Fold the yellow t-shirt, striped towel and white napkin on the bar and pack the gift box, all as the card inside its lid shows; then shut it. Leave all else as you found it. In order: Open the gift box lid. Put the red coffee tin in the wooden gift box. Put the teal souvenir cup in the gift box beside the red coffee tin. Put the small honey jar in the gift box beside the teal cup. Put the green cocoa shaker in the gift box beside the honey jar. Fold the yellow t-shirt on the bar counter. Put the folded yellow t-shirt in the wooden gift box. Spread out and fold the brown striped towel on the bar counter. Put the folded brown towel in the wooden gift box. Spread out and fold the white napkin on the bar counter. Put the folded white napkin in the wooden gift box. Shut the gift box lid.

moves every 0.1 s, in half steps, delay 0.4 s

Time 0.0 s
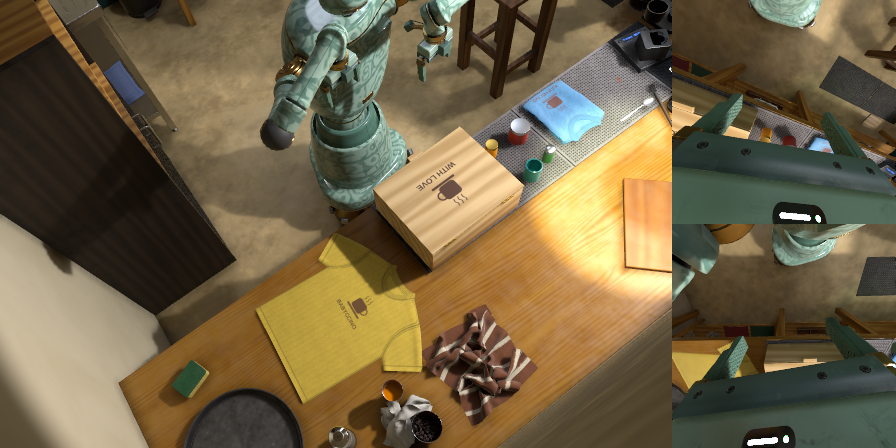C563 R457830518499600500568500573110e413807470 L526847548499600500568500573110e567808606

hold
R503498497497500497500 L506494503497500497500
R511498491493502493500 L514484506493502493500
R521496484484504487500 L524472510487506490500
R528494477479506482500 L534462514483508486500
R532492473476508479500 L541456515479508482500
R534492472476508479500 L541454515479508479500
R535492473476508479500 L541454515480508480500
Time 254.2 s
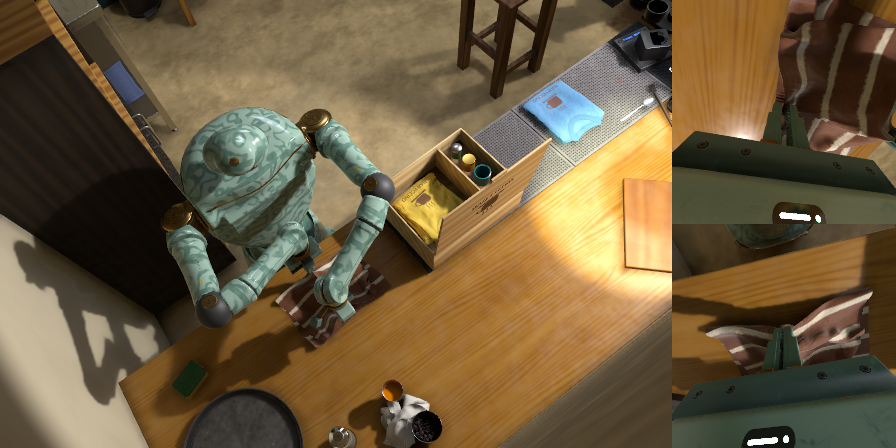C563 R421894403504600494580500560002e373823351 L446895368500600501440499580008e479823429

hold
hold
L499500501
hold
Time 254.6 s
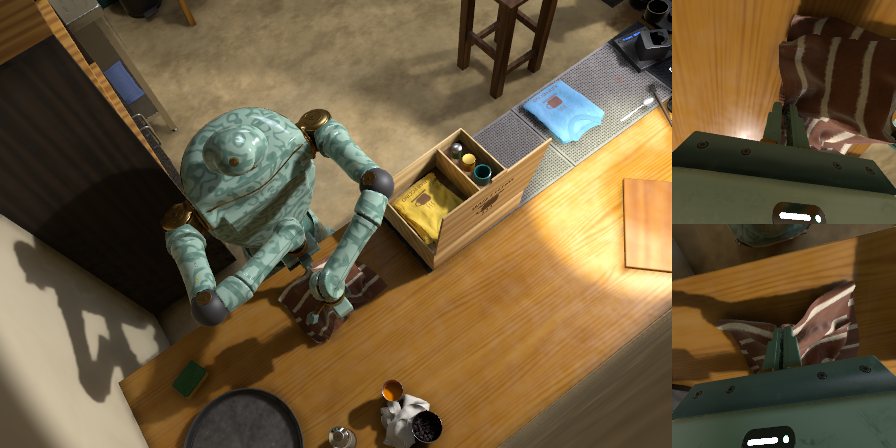C563 R421889403505600493580500560002e372819352 L446889368502600499440502580008e479819430

hold
R499504501 L496504507501500501500
R497508503497500500500 L492510517503500503500
R499512504496500499500 L486520528504500504500
R497516506 L482528535507500507500
R496520507497498497500 L482536535507500507500
R497520506 L486542528507500507500
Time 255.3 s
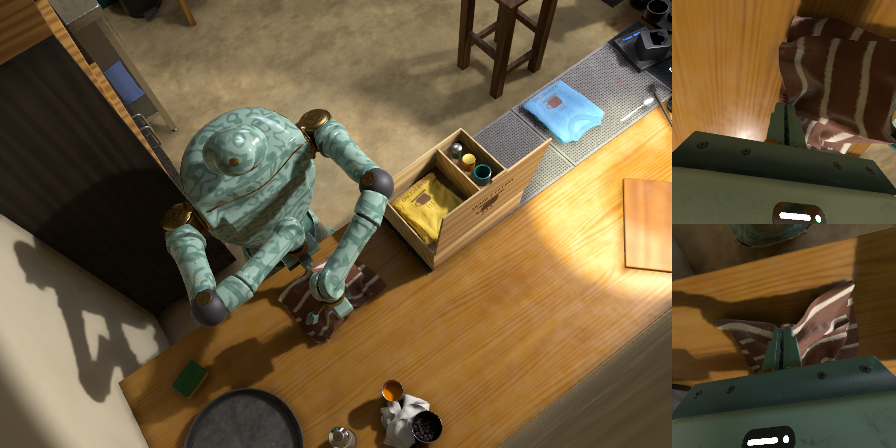C563 R421889403505600493580500560002e372820352 L445890368501600499440501580003e479819430

R497516506499500499500 L490540521507500504500
R499512504 L492530514506500503500
R497506503499500499500 L494516509
hold
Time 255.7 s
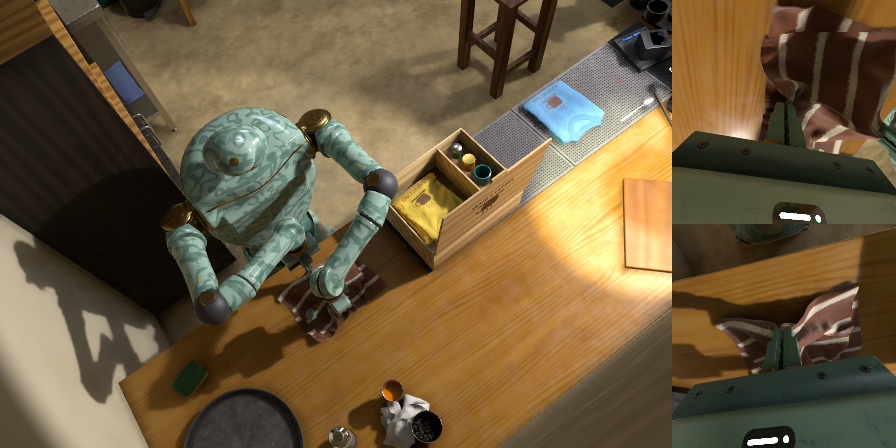C563 R420893404506599491580501560002e374821352 L442895374497600503440496580003e482822431

L500500503
L499500501
hold
L497508503
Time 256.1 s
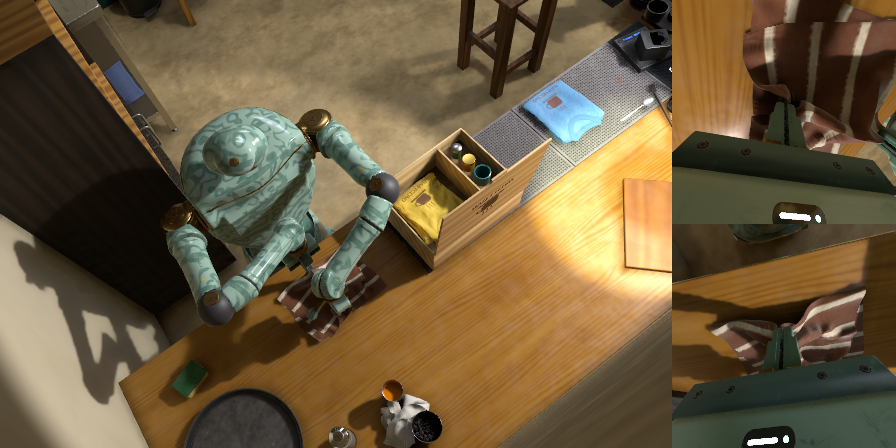C563 R420895404507599490580500560002e375822353 L440902377495600507440491580003e482827431

L496518504499500501513
L494518509
L493510510500500500506
L494500509
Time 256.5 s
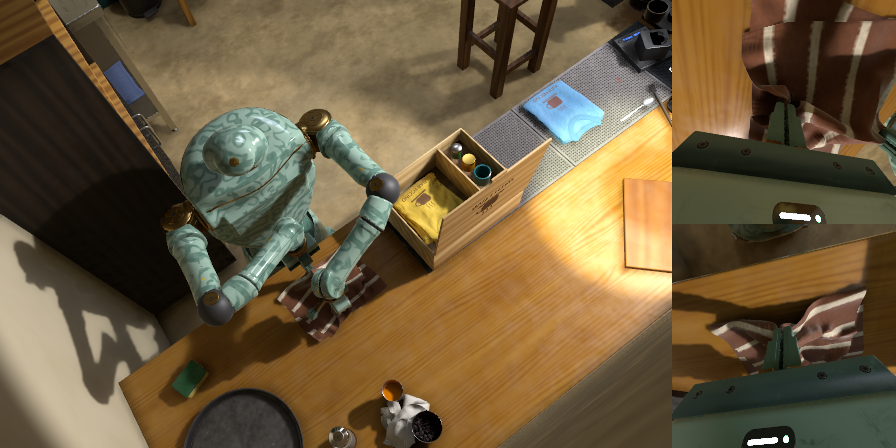C563 R420895404507599490580500560002e375822353 L440902378495600507440491580003e482827431

L496492504
L501472501499500499500
L503454500496500499500
L503458500
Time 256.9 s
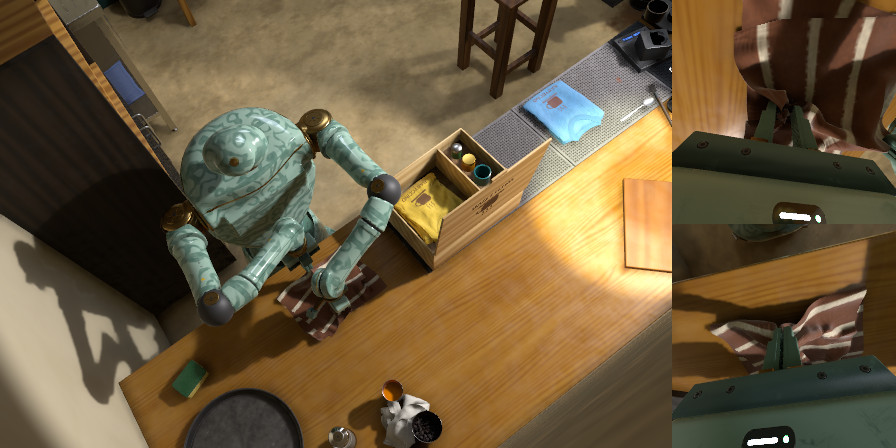C563 R420895404507599490580500560002e375822353 L439905379494600507440491580022e483829431

hold
L500498500
R500500500
hold
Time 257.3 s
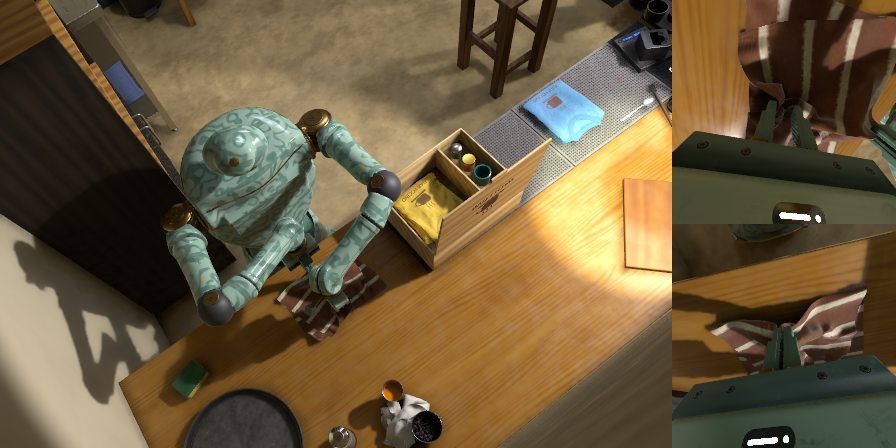C563 R420895404507599490580500560002e375822353 L439899379495600505440493580022e484825432

L500498500500504500500
L504498496499516499500
L508496491499532499503
L513492487497548500500
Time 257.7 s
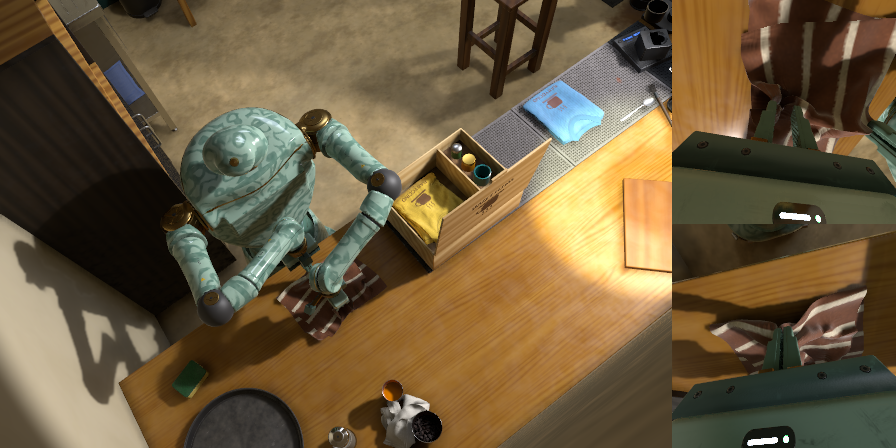C563 R420895404507599490580500560002e375822353 L439898379495600505440493580022e484824432

L515490484497556500500
L515492484496560499500
L515494484496560499500
L514498486497562500500
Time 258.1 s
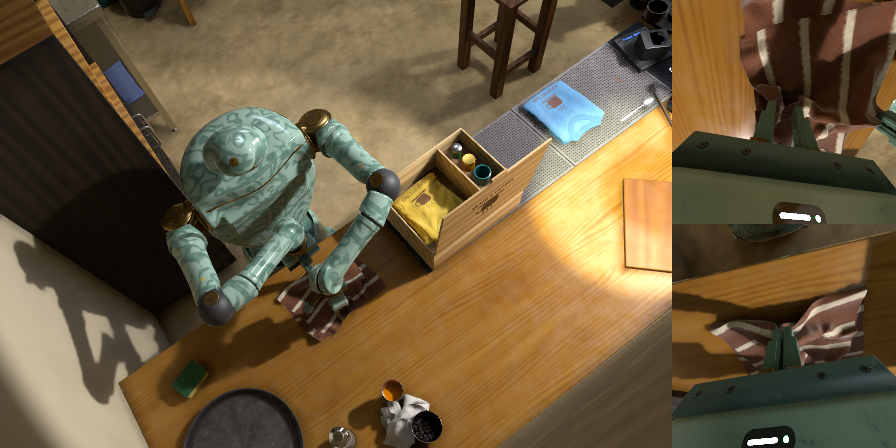C563 R420895404507599490580500560002e375822353 L441898378496600505454494588025e483823432

L513502487497562500504
L513506487497562500500
L513506487499562499505
L511508489499562499500
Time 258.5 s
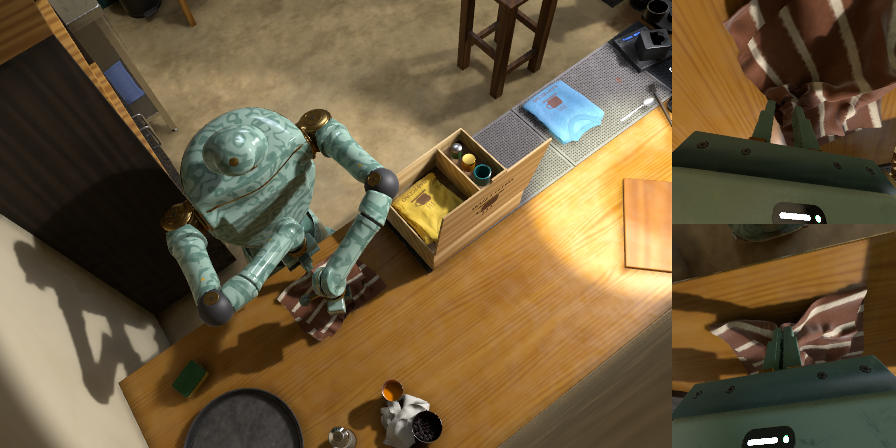C563 R420895404507599490580500560002e375822353 L444896374498600503495497600025e482822432

L511508489497562500506
L513508490497562500500
L513506490499558499500
L508504491499546499500
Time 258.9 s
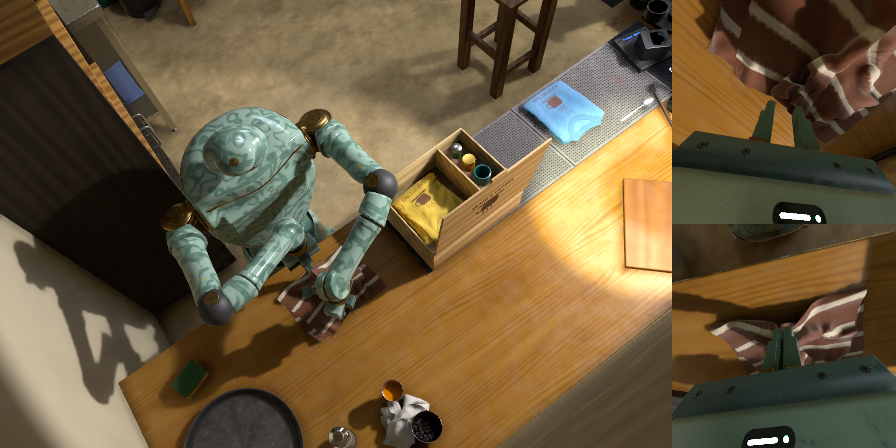C563 R420895404507599490580500560002e375822353 L447898372500600503539498592030e481822431

L504502493500530500500
L501502499500516500500
hold
hold
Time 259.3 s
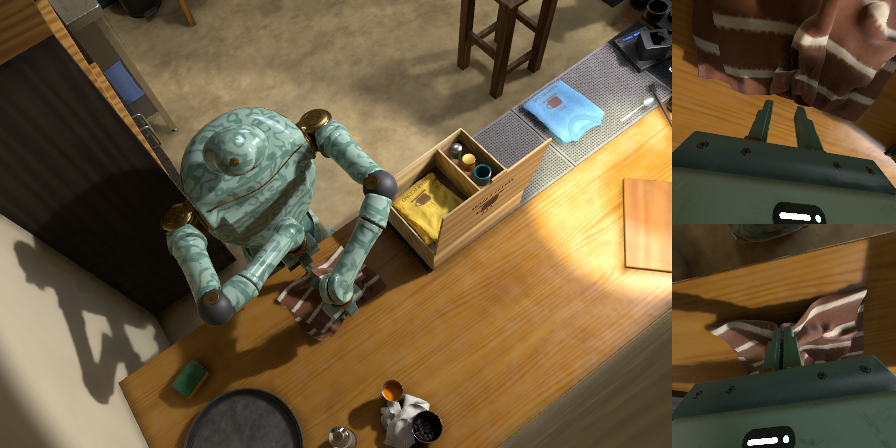C563 R420895404507599490580500560002e375822353 L450899369501600501574499568031e481823430

hold
L499506501499498501494
L500516503499498501487
L497528506
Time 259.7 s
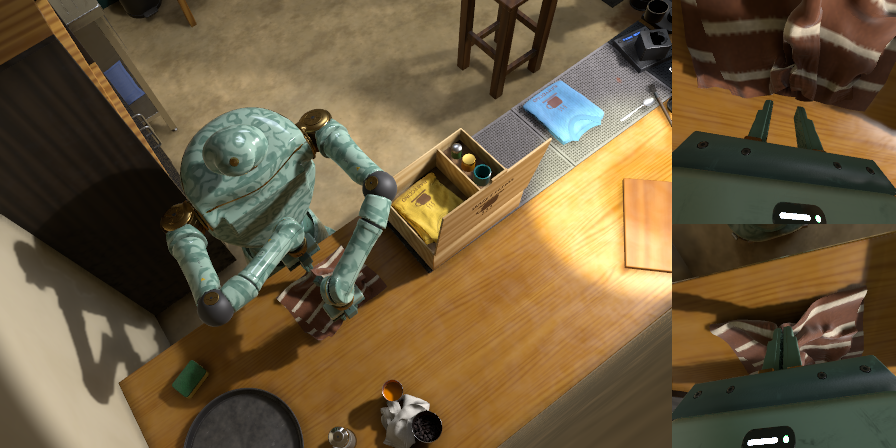C563 R420895404507599490580500560002e375822353 L450900369501600501580499560031e481823430

L496532507
L494530509
L494520509
L496510504
hold
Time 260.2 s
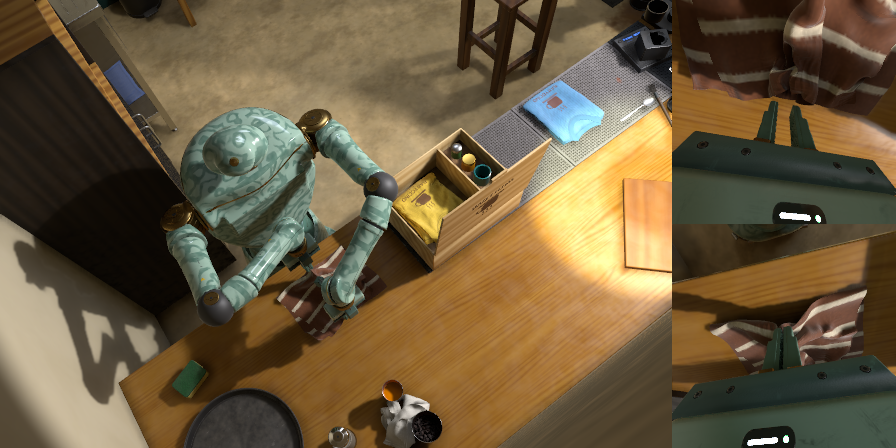C563 R420895404507599490580500560002e375822353 L450903369500600500580500560018e481825430

hold
hold
hold
L499504504
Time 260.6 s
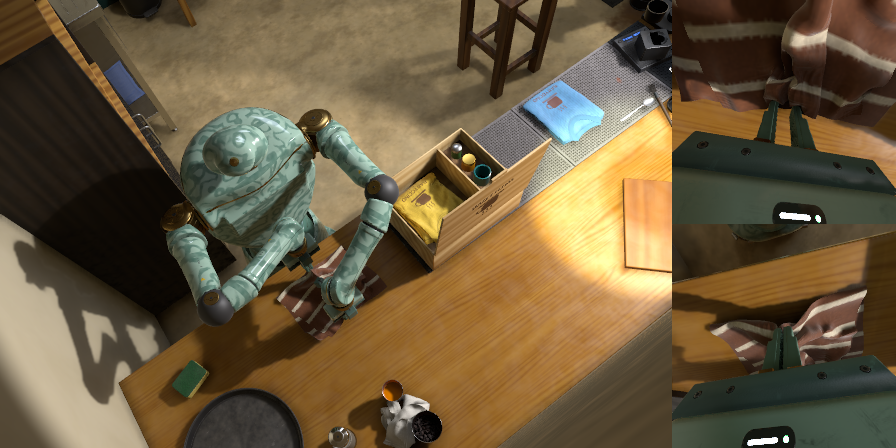C563 R420895404507599490580500560002e375822353 L449908371500600500580500560018e482828430

L497508506500500500512
L497506508
L497502506
L499500504
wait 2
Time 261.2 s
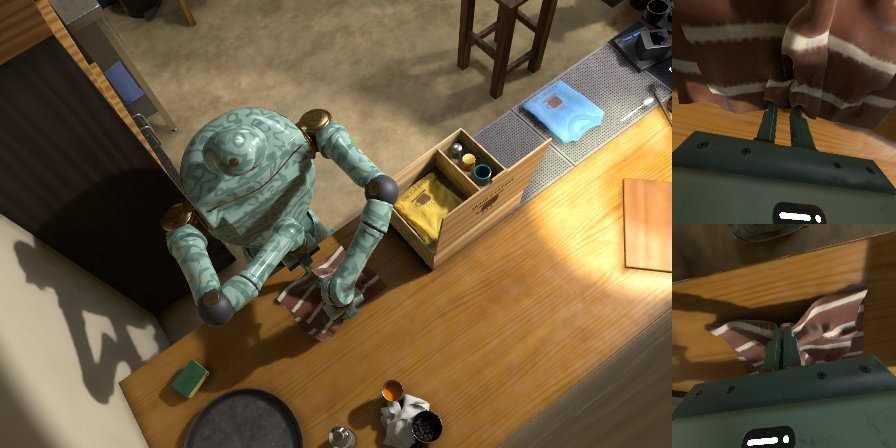C563 R420895404507599490580500560002e375822353 L449909371500600500580500560022e482828430

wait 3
L499502501
L499506501
L499508501
hold
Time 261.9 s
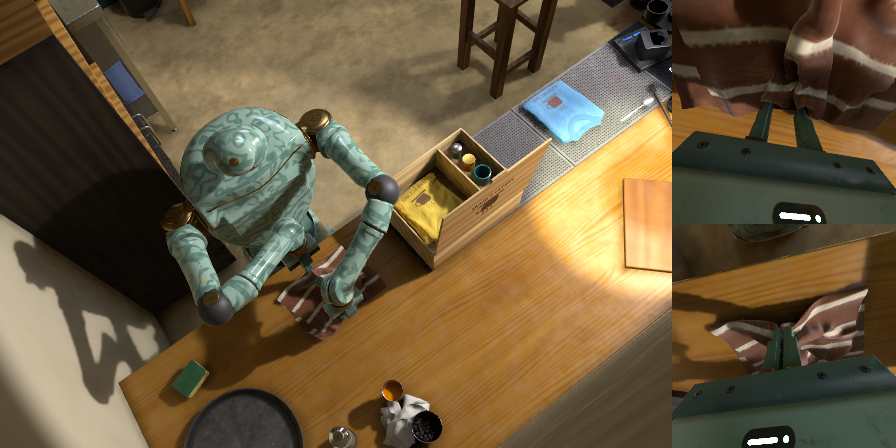C563 R420895404507599490580500560002e375822353 L448909372500600500580500560030e482828430

hold
hold
L499506501
hold
L499506501499500501500
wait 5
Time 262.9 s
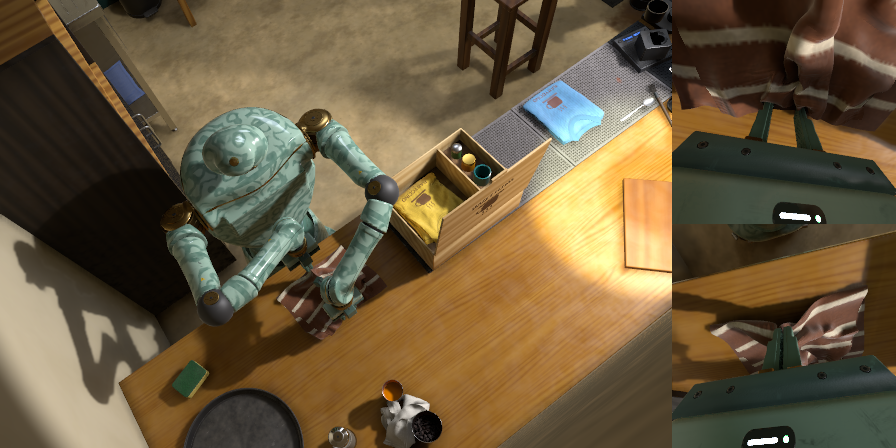C563 R420895404507599490580500560002e375822353 L448909372500600500580500560030e482828430

L499506501503500497500
L499506501506500491500
L499508501506500491500
L499506501
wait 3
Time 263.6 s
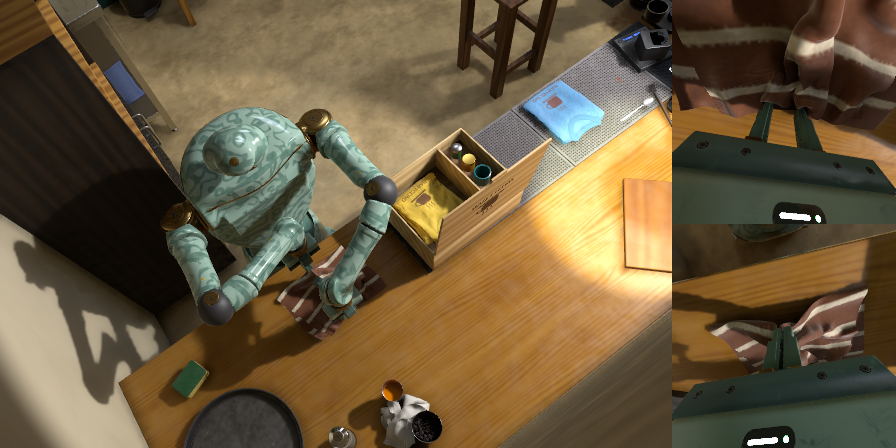C563 R420895404507599490580500560002e375822353 L448909372503600502580497560030e480828429

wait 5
L500508503501500499495
L504508504503500497500
L506506506503500497494
L506506506503500497500
L506506506503500497494
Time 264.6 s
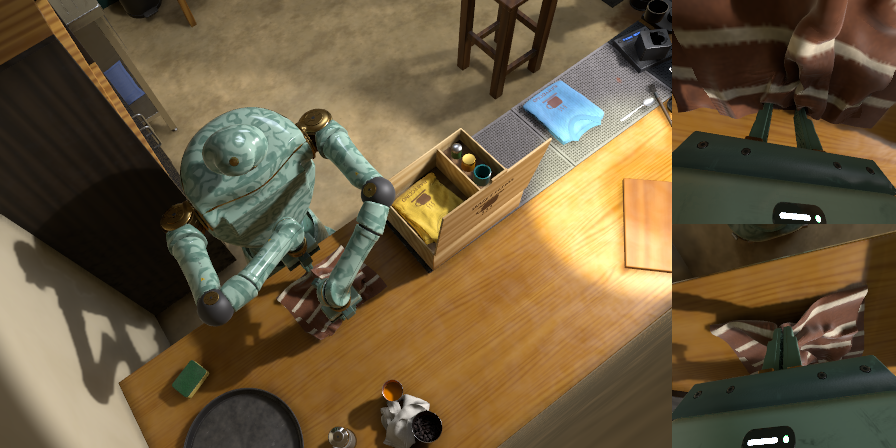C563 R420895404507599490580500560002e375822353 L448909372504600503580495560030e479827428

L507506507
L509506506501500496493
L510506507503500494493
L507506507504500496495
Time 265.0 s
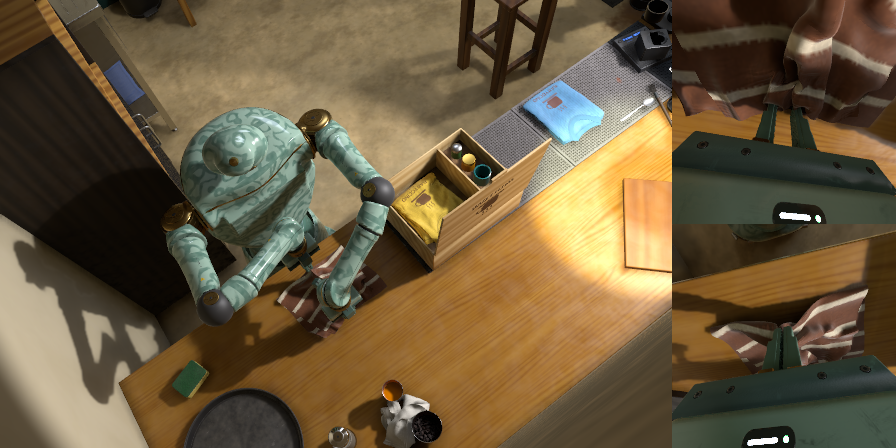C563 R420895404507599490580500560002e375822353 L449909372506600504580493560020e479827428

L506506506
hold
hold
hold
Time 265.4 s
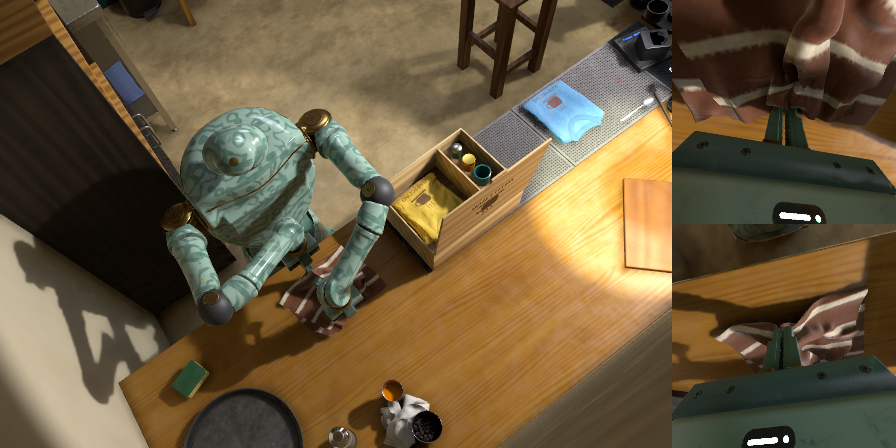C563 R420895404507599490580500560002e375822353 L450909373508600506579490560006e479827428

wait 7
R501514501501500501500 L503496500497500500500
R501526501503500503510 L504486499496500501500
R500526500503500503505 L504476496497502503500
R500518500 L504470496497502503510
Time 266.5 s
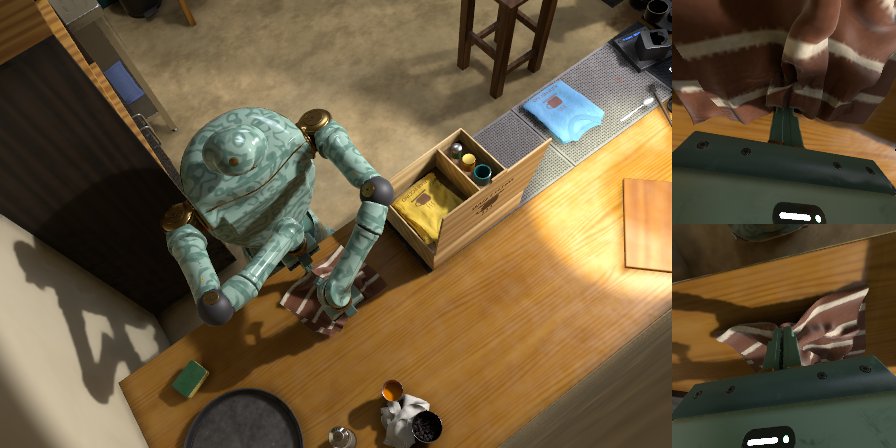C563 R420895404507599490580500560002e375822353 L451909374508599507579489560000e478826428

R499510501501500499504 L506468497496500504508
R499504501501500499516 L507468499496500504510
L507466499497500506500
L506468500499500504500
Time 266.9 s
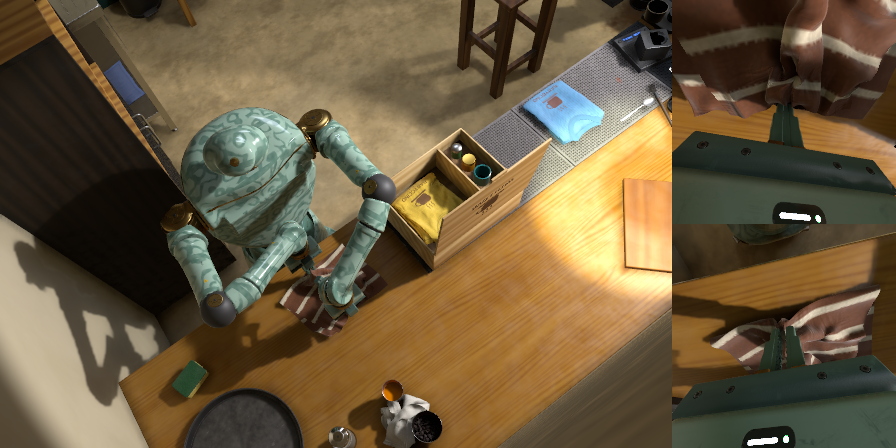C563 R420900404506599491580501560004e376825352 L451906373507600505580491560000e480825429

L503480500
L501492501
hold
L500500500
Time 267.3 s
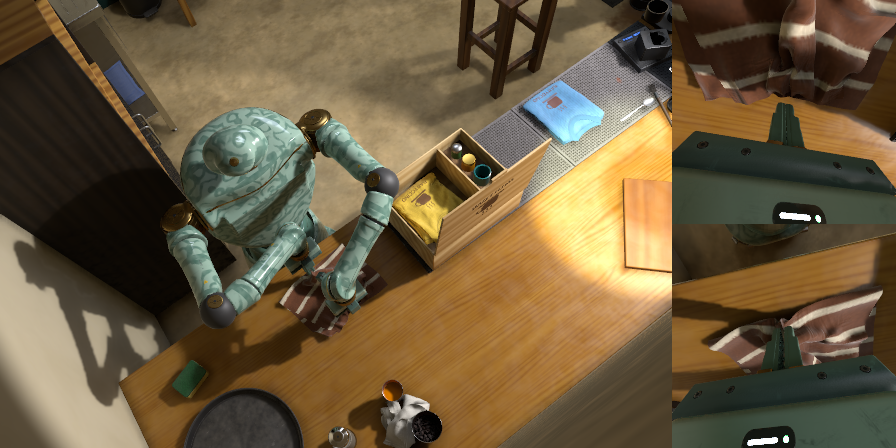C563 R420901404506599492580500560004e375826352 L453899373504600502580496560010e482821432

hold
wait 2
R497484492500502500503 L509486511499500501505
R493466482500506500508 L520472523496500501516
R486446469500508500500 L534456534493500501500
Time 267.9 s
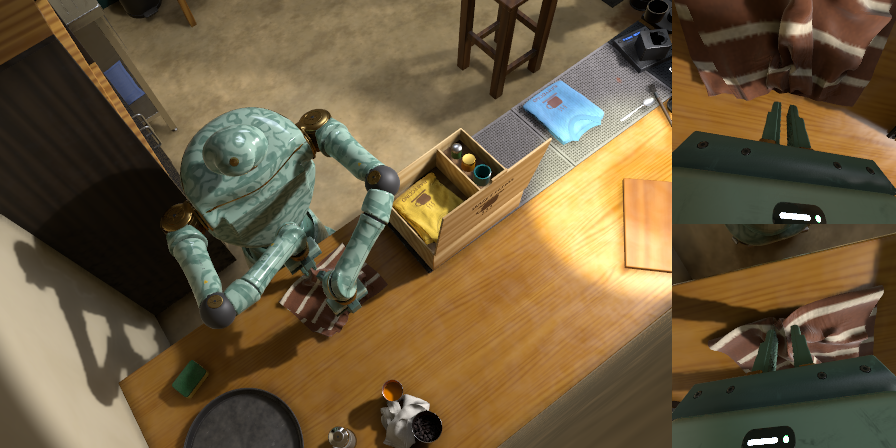C563 R420901404506599492580500560020e375826352 L453898372503600502580496560010e483820433

R481436462501508501503 L541450541493500501505
R487442448501506501500 L541454541
R498458436501504501500 L535468535499500501500
R510478425503500503500 L527484527
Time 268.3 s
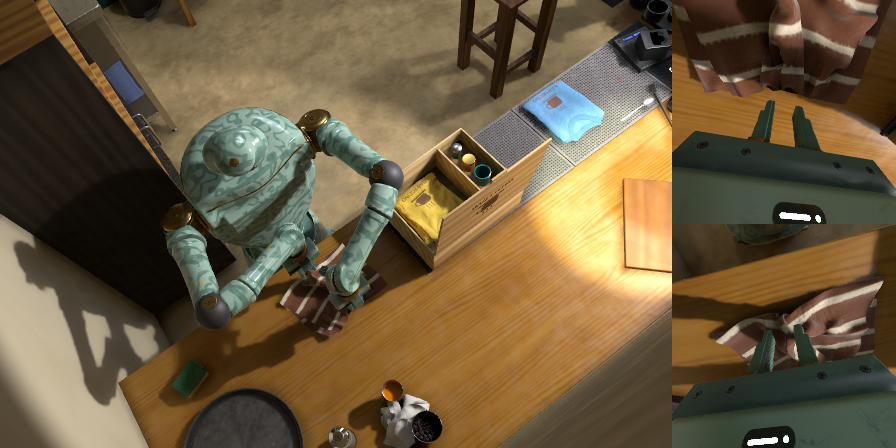C563 R419896402506600492581500558028e373824351 L456894375503600500580498560026e485818435

R517492418503496503503 L521494521500498500503
R521498414503494503500 L520500520
R519500412 L520500520
R519500415501496501500 L520500520
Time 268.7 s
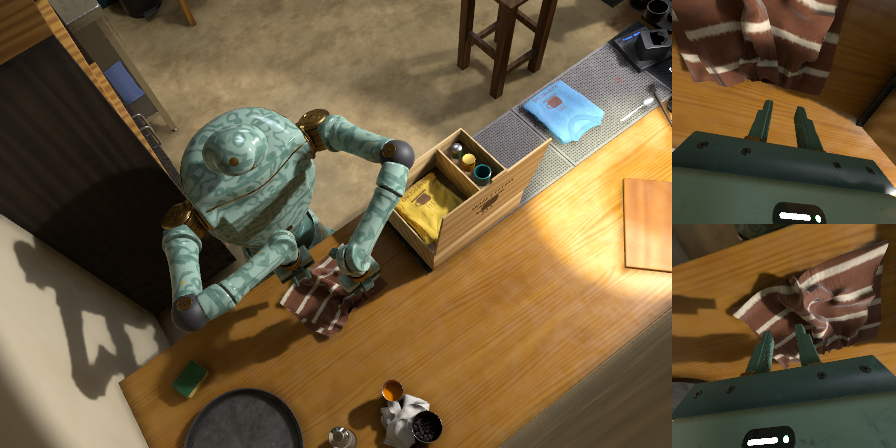C563 R417886390505600493584500555031e361817348 L464886383502600497580501560031e493812447

R519498418501496501500 L518500518
R515498431501496501500 L514498514
R511498449500498500503 L510498510500500500503
R506500475 L506498506
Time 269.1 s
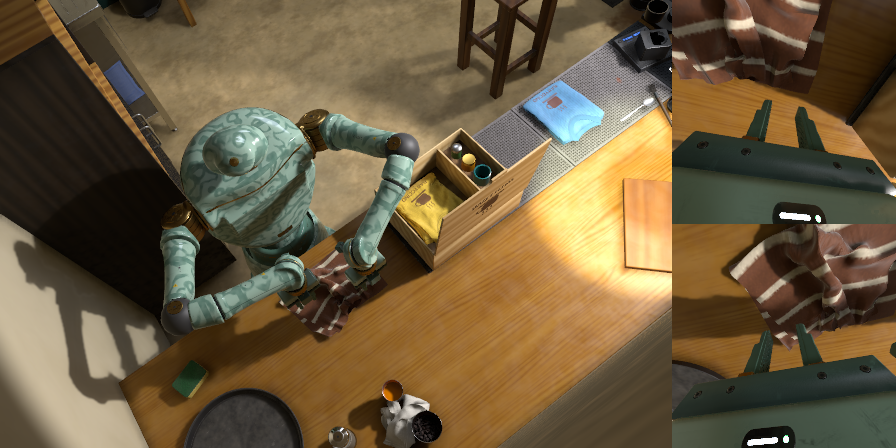C563 R422886371503600496582500558034e354818346 L468886387502600497580501561034e497812451

R501500493
hold
hold
hold
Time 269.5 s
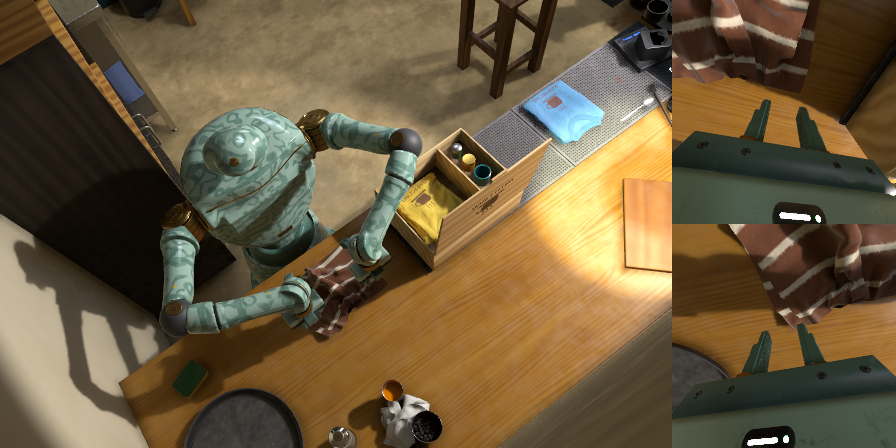C563 R425885358502600497580500559037e353818346 L471886390502600497580501561037e499812455

hold
R500502500500496500497 L500504503500488500500
R501506499501494501496 L500508506500470500497
R503512497501490501500 L501514507501452501500
R506516497501488501500 L501518510500440503500
R506518497501486501500 L503520511500432503500
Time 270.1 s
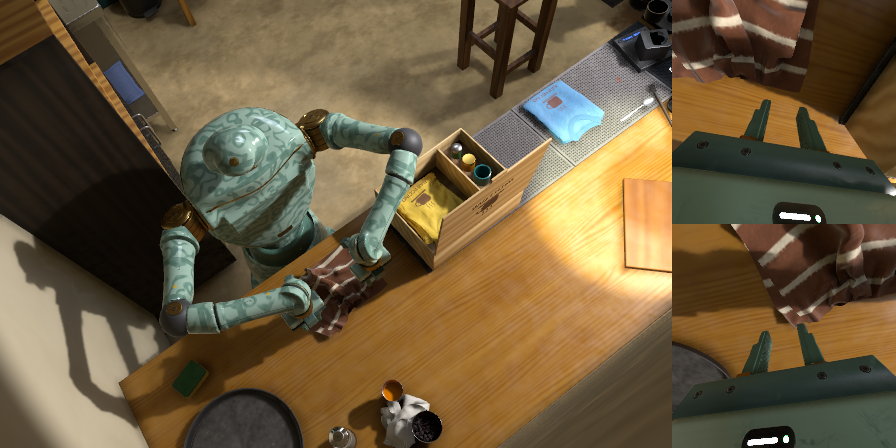C563 R425886358502600497580500559037e353818346 L471886390502600497580501561037e499812455

R506518497501488501495 L503520511501430501500
R504518496501488501500 L501520510501432501500
R504518496501486501500 L501520510500432503500
R506518494501486501500 L503518511500432503500
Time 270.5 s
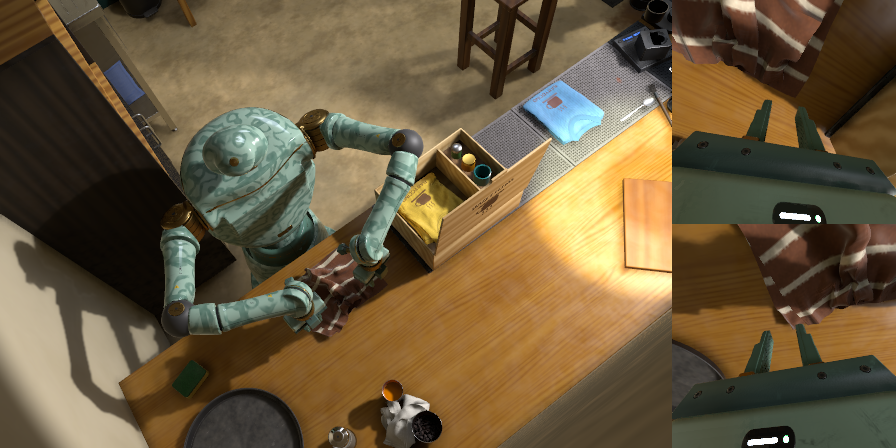C563 R426888357501600498576500565033e354820346 L472889391502600498557501582034e500814455

R504518496500486500500 L503520511501432501500
R504522496500486500500 L500528511500432500500
R504530496500486500497 L501536510500432500500
R506538497500486500497 L501540510499436501500
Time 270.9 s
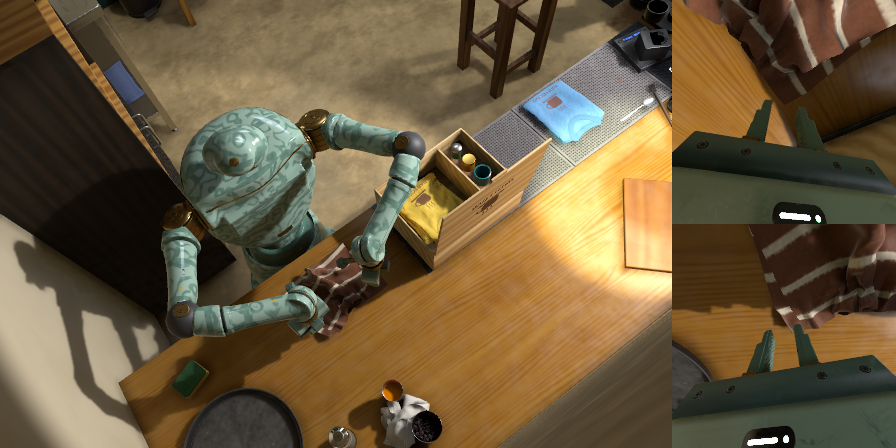C563 R427892356500600499570500572028e356822346 L472893393501600499511500599034e502817456

R504542499500488500500 L503540508499446501500
R501542499500492500500 L500536506500468500500
R499540499 L500530503
R500526500 L499516501
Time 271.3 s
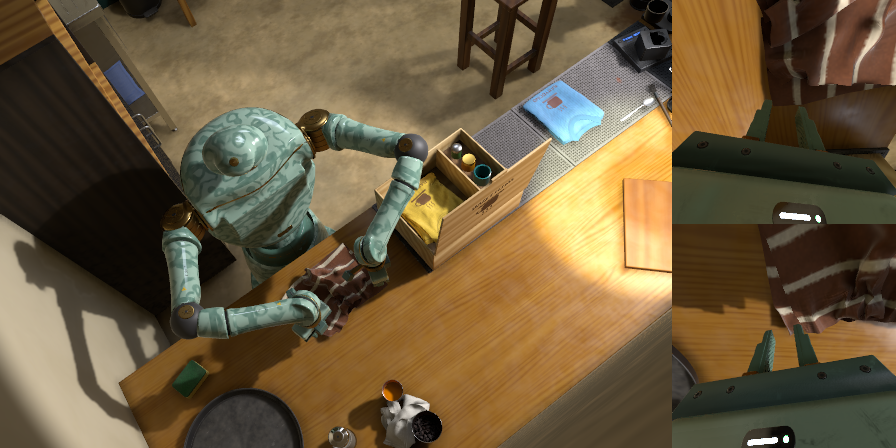C563 R428897355500600500562500578025e358824345 L473899395500600500463500593034e503822457

hold
hold
R499498501
hold
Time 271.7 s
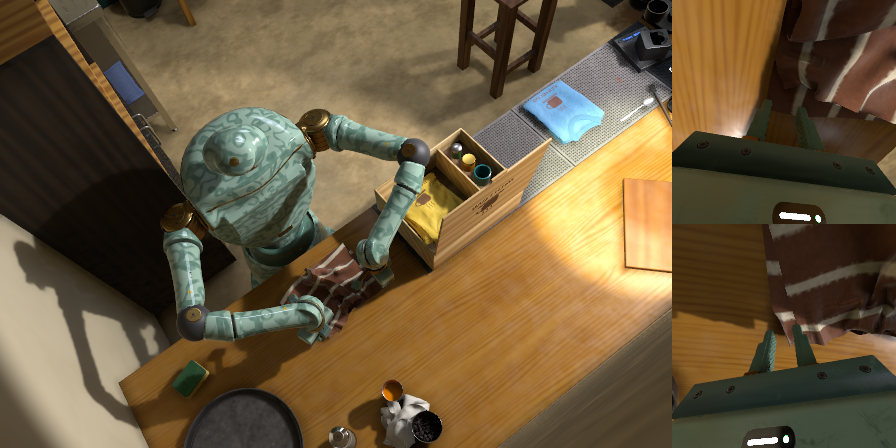C563 R428906355499600500557500582025e360829345 L473907396500600501440499580034e504827456

hold
hold
R499504499 L499504501
R497514497499502499500 L497514503499498499500
R497520497 L497518503
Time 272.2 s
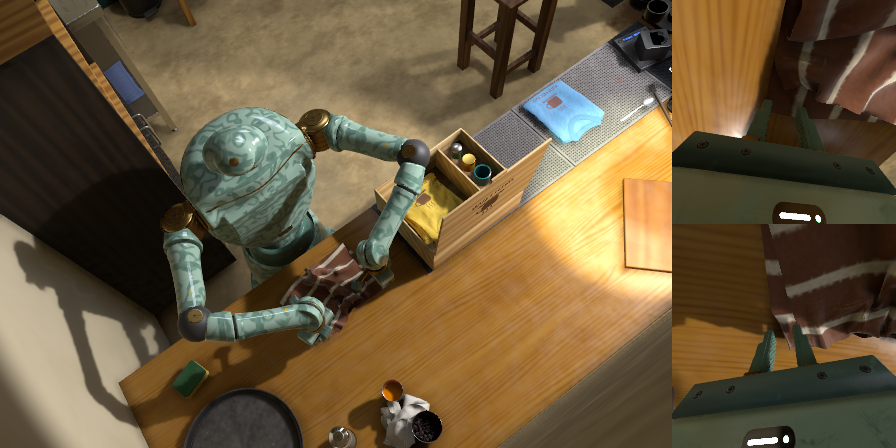C563 R428908355499600500557500582025e360830345 L473908397500600500440500580034e504828457

R499514499 L497512503
R500508500 L499508501500500500497
L499508501500500500496
L499508501500500500509
L499506501
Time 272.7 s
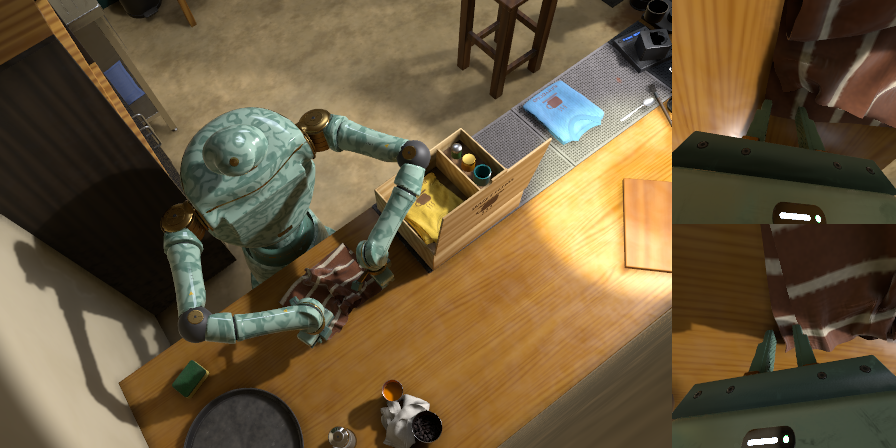C563 R428910354500600500558500582025e360832345 L473910397501600500440500580034e504829456

R500506500
L500506500
R500504500
L500504500
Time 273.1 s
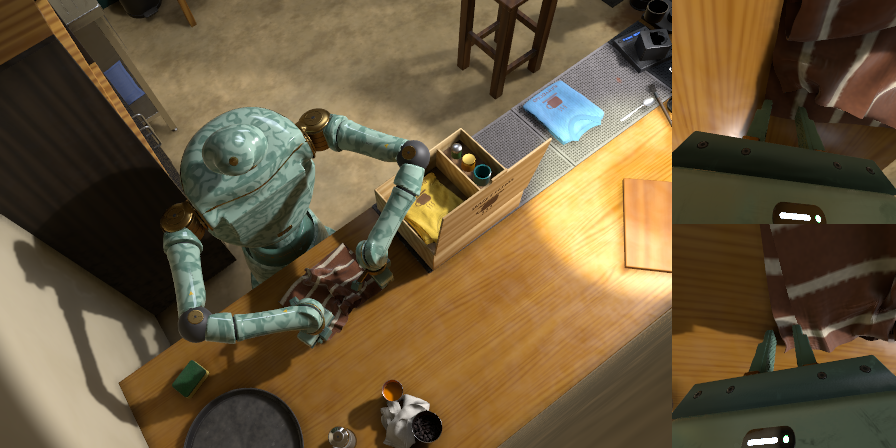C563 R428910354500600500558500582025e360832345 L473910397501600500440500580034e504829456

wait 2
R500504500500500500497 L500504500500500500495
R501506501 L500506500501500501500
R501506501500500500496 L500506500501500501495
R501504501
R501506501500500500497 L500506500500500500495
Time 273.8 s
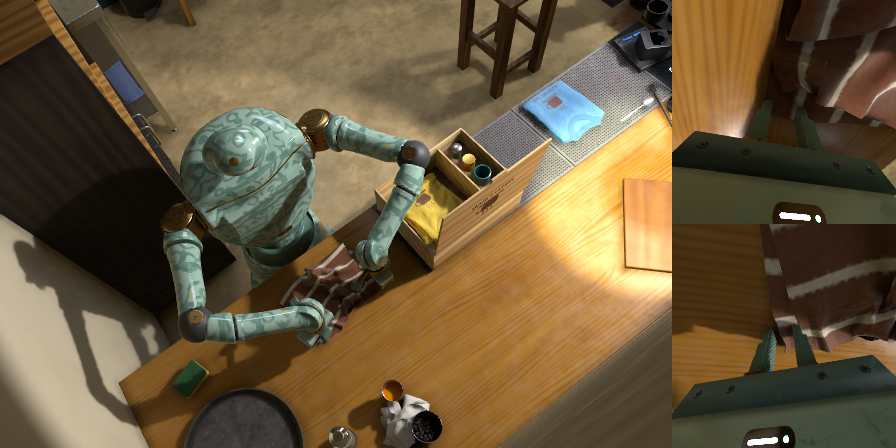C563 R428910354500600500558500582025e360832345 L472910397501600500440500580033e504829456

R501506504
R500506503500500500497 L500504500500500500495
R503506503
R503506503499500501493 L500506500500500500493
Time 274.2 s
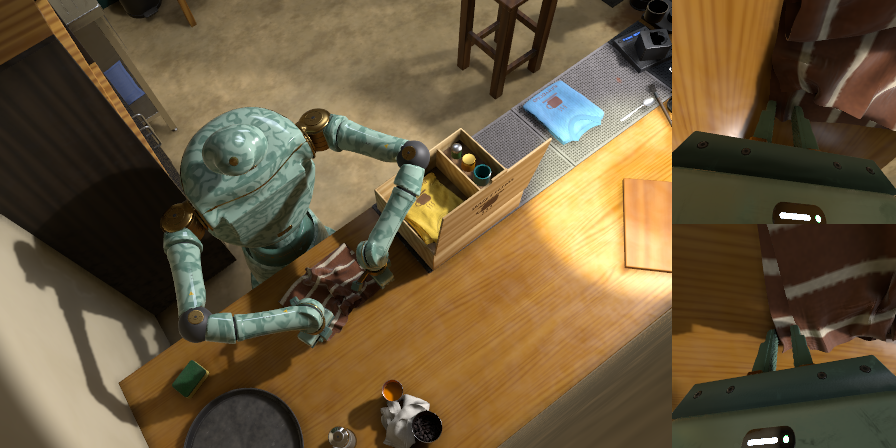C563 R428910355501600501558499582019e360832345 L472910397500600501440499580023e504829456

R504506507499498501494 L501506501500500500493
R504506507500498500495 L501506501500500500495
R503506506500500500500
hold
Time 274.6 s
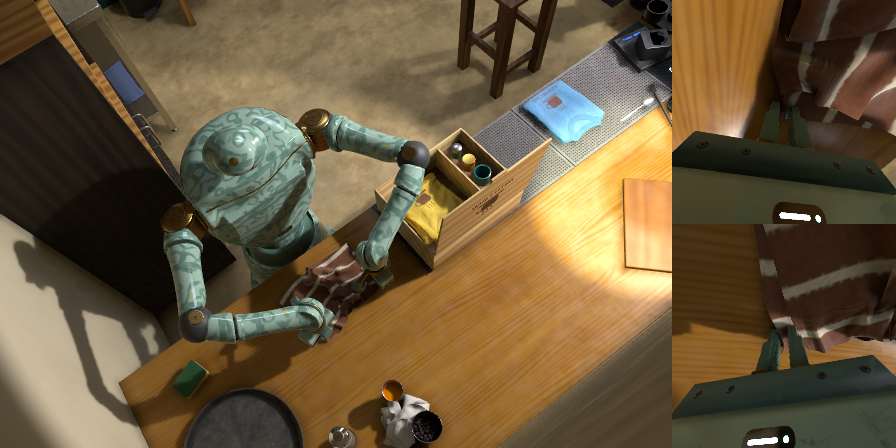C563 R429910355501600501558499582013e360832345 L472910397500600501440500580013e504829456

hold
hold
hold
hold
